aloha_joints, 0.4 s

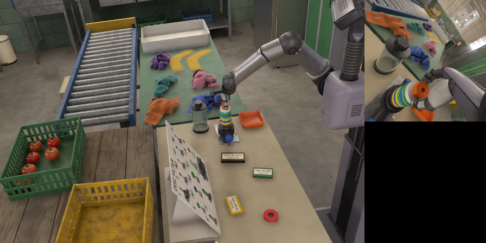R joints 143 -13 -15 99 -24 -46 104, 495 -276 177, 1 1 -100, -2 -100 -1, 45, tips 13 11 105, 20 68 105, 5 69 106, -9 34 55. Torso joints 772. Base. Camera 750 1170 1093, -2 -83 -56, -99 10 -10
[2.491, -0.232, -0.261, 1.732, -0.416, -0.809, 1.817, 0.56, 0.013, 0.011, 0.105, 0.020, 0.068, 0.105, 0.005, 0.069, 0.106, -0.009, 0.034, 0.055, 0.772, 0.000, 0.000, 0.000]

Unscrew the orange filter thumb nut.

[2.182, -0.127, -0.402, 1.182, -0.011, -1.566, 2.426, 0.45, 0.013, 0.016, 0.105, 0.020, 0.063, 0.105, 0.005, 0.064, 0.106, -0.009, 0.034, 0.056, 0.772, 0.000, 0.000, 0.000]
